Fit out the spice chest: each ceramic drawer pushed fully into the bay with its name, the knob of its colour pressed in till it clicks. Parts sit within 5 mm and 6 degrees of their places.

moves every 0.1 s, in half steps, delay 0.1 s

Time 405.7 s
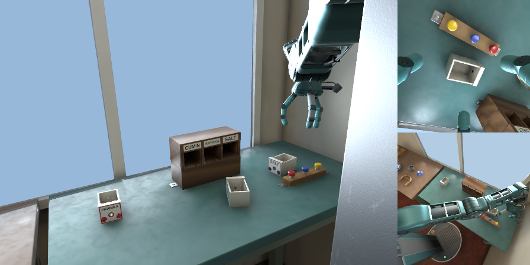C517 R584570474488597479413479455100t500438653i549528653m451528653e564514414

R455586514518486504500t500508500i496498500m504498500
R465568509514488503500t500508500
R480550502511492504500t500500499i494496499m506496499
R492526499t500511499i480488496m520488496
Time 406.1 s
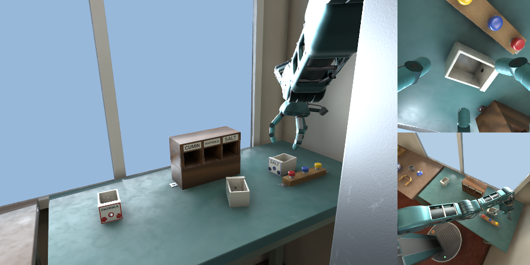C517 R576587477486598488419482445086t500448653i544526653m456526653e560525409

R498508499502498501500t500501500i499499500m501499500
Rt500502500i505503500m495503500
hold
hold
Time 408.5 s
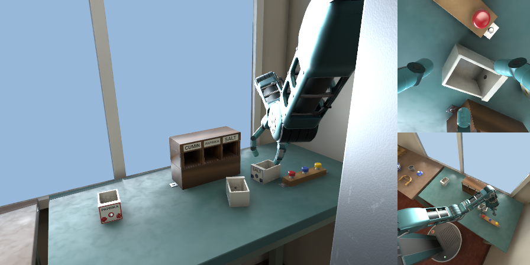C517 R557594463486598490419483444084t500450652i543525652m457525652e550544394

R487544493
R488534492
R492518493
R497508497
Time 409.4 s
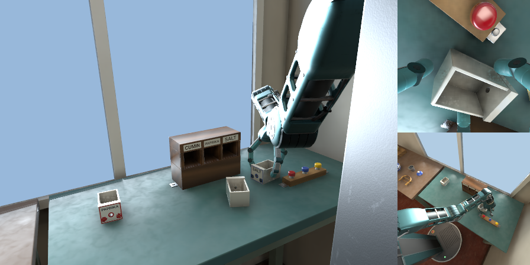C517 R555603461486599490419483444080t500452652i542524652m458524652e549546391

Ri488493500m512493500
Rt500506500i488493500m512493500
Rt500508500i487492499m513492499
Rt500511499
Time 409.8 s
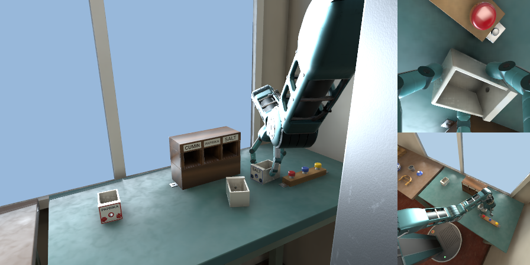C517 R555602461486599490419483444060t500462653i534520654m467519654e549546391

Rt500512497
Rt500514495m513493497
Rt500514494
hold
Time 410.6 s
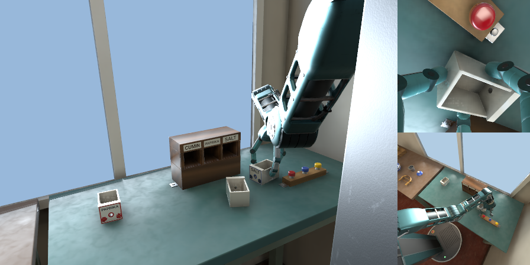C517 R555601461486598490419482444055t500470651i534520655m467519655e549546391

R503444491
R513448470501500503500
R523454447
R538470422
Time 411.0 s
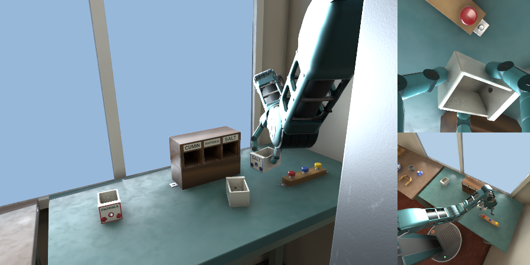C517 R556589458485599491419483444055t500470651i534520656m467519655e549547390

R546484410
R550500407498500499500
R549508415
R538512433496500499500
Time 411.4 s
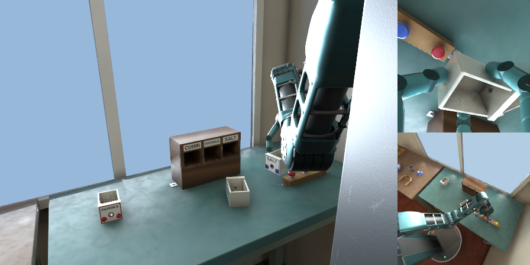C517 R565585441485599492419483444055t500470651i534520656m467519655e553555377

R527510454
R514508477
hold
R500500500
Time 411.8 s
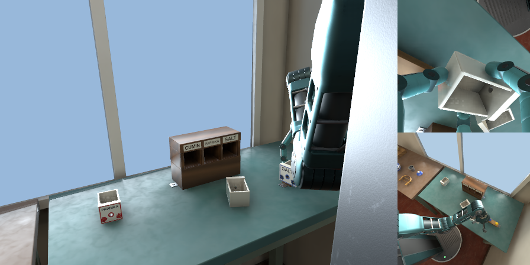C517 R571587430486598490419483444055t500470651i534520656m467519655e554559369

hold
R500496500
R500488500e500490500
R500474500e500474500
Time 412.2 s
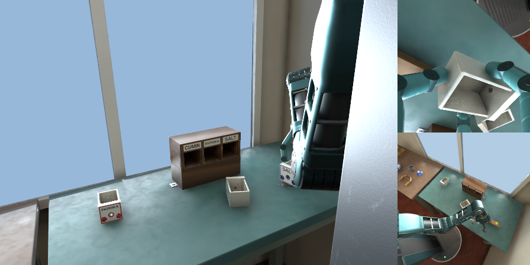C517 R571587430486598490419483444055t500470650i534520656m467519655e554559369

R500458500e500460500
R500448500e501454504
R500444500e501454504
R500452500e501456503
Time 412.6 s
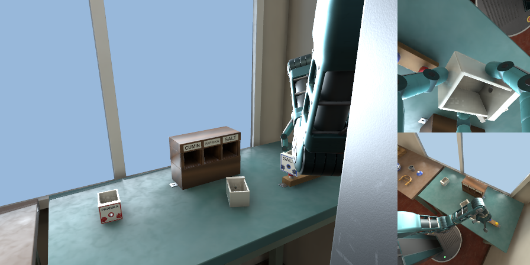C517 R571578430486599490419483444055t500470650i534520656m467519655e555552369

R500458500e500458500
R500466500e499460496
R498480499e498472495
hold
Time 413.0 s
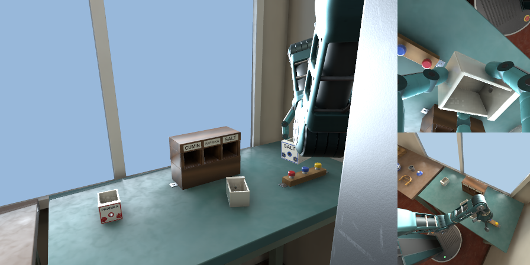C517 R571569430486599490419483444055t500470650i534520656m467519655e555543369

hold
hold
hold
R502524501499490502500
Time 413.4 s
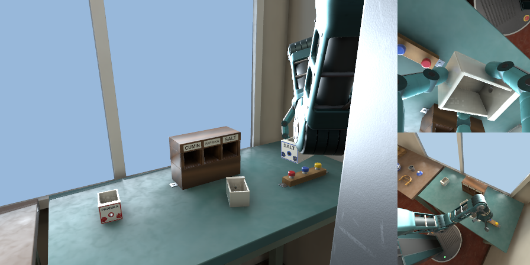C517 R571570430486598490419483444055t500470650i534520656m467519655e554541369

R503554499497480503500
R504582495494470504500
R505594498496464505500
R505596498496464505500
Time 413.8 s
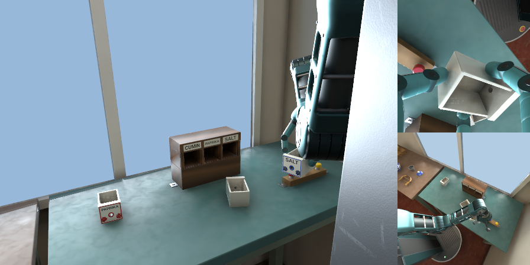C517 R571582430486598485430479432055t500470650i534520656m467519655e554542366

R503586497497466503500
R501564496499476502500
R501542498501486503500
R500528500
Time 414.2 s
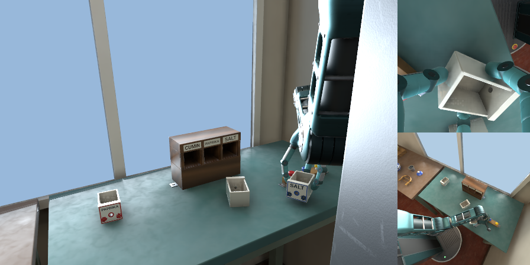C517 R572599429487597480446476419055t500470650i534520656m467519655e555543363

R500520500500498500500
R500512500
hold
hold
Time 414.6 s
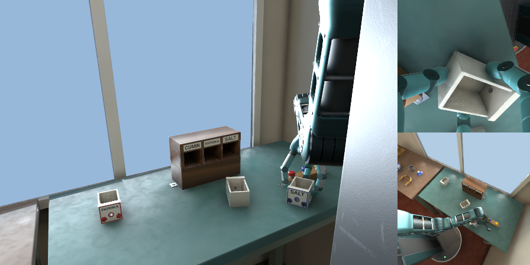C517 R572603429487597479448476418055t500470650i534520656m467519655e555544362

hold
Rt500497501i493496499m506496499
R500498500t500501500i500500501m501500500
R500496500t500499500i501501500m499500500
R500494500t500499500i501501500m499501500
R500480500t500498500i502501499m498501500
R500464500t500497500i502501499m498501499
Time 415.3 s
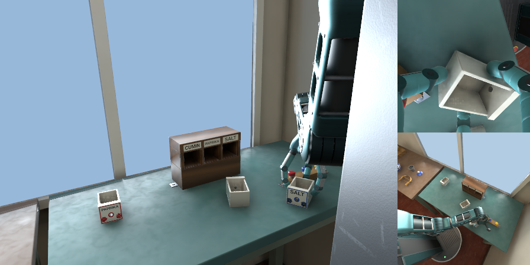C517 R572602429487597480448476418058t500469651i536521656m465520656e555544362

R500454500500502500500t500491501i506503498m494504498
R502452501501508503500t500485501i508504497m492505497
R506458502506524506500t500484501i507504498m492505498
R508464503511540512500t500490501m495503499
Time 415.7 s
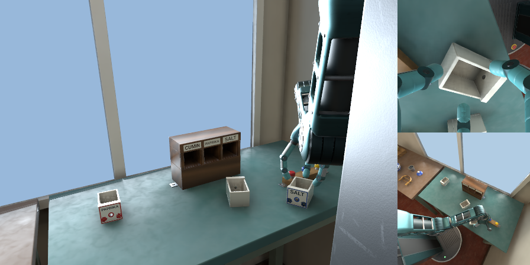C517 R572593429486597481446476419071t500460652i540523654m461523654e555543363

R506466494510558520500i501501499
R503466486510568525500m500500499
R499472478510574527500
R495478473509574529500
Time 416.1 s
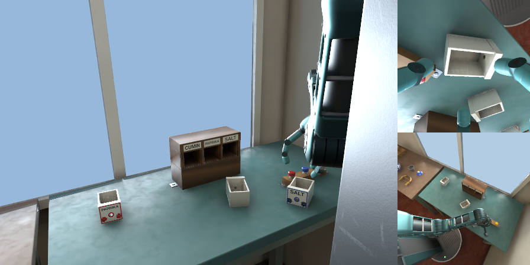C517 R573586429469595497422473444084t500450653i544525653m456525653e556544360

R491482471506576530500
R490486469505576529500
R488490468505576529500
R486494467503578527500
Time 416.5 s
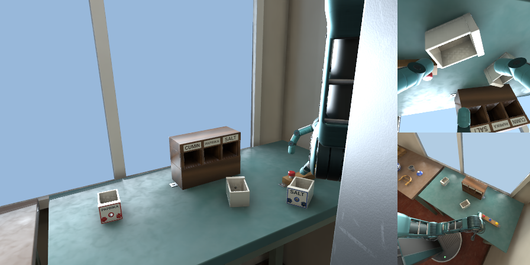C517 R571581423456586524410457490084t500450653i543525652m457525652e555546351

R482496468502578524500
R482498468503578522500
R480500472503578522500
R480504474502578520500
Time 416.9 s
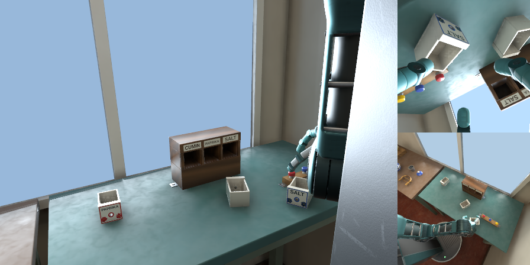C517 R568580417463577551428441536084t500450653i544525652m457525652e549548338

R480510478502578518500
R482516485502576518500
R482520490503574516500
R484524492502572513500
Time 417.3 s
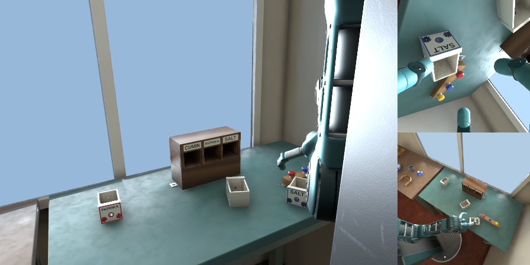C517 R564582413487573567466433566084t500450653i544525652m457525652e545547326

R487526495502568511500
R488526498505568510500
R489526500505566510500
R493526502505562510500
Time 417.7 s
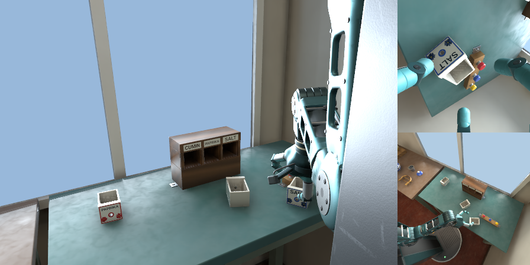C517 R562587412516571568508430571084t500450653i544525652m457525652e547546320

R497520503504550506500
R499514502503536503500
R499506502501520503500
hold
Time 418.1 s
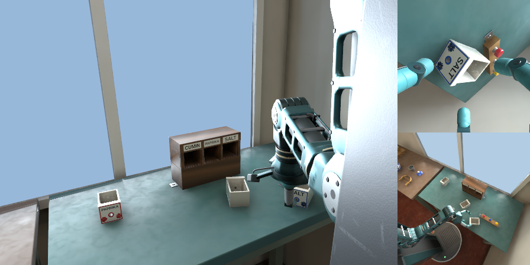C517 R561592412537570561536429561084t500450653i544525652m457525652e549546322

hold
hold
Rt500521500
Rt500513503
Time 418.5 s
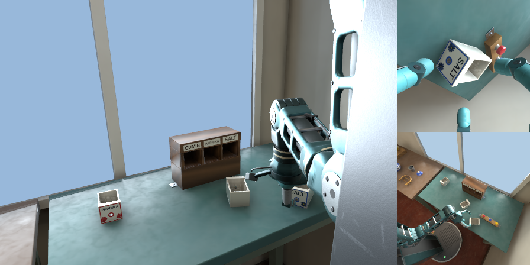C517 R561592412538571559538429559083t500450653i544525652m457525652e549546323

Rt500514503
Rt500515501
Rt500518498
Rt500520497
